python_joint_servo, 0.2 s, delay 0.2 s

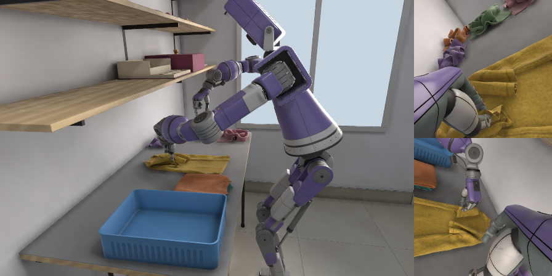R joints 124 74 -108 123 89 -44 -2, 437 -202 232, 0 1 -100, 65 76 1, 32, tips 15 15 124, 15 79 125, 7 43 74, -10 40 66. L joints 79 28 -71 72 86 -52 -45, 542 40 52, 0 -1 -100, -25 97 -1, 0, tips 16 -40 122, 17 -54 124, 6 -45 63, -10 -43 56. Torso joints 454. Base. Camera 112 1211 569, 20 -93 -32, -98 -20 -3
right.servo_j([2.156, 1.296, -1.890, 2.142, 1.550, -0.769, -0.027])
right.gripper.move(0.032)
right.move_thumb(0.015, 0.015, 0.124)
right.move_index(0.015, 0.079, 0.125)
right.move_middle(0.007, 0.043, 0.074)
right.move_ring(-0.010, 0.040, 0.066)
left.servo_j([1.371, 0.482, -1.241, 1.251, 1.507, -0.916, -0.780])
left.gripper.move(0.000)
left.move_thumb(0.016, -0.040, 0.122)
left.move_index(0.017, -0.054, 0.124)
left.move_middle(0.006, -0.045, 0.063)
left.move_ring(-0.010, -0.043, 0.056)
torso.move(0.454)
base.move(0.000, 0.000, 0.000)

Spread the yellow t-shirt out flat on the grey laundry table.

right.move_middle(0.006, 0.043, 0.074)
left.servo_j([1.401, 0.537, -1.219, 1.309, 1.488, -0.933, -0.684])
left.move_thumb(0.017, -0.051, 0.118)
left.move_index(0.019, -0.042, 0.119)
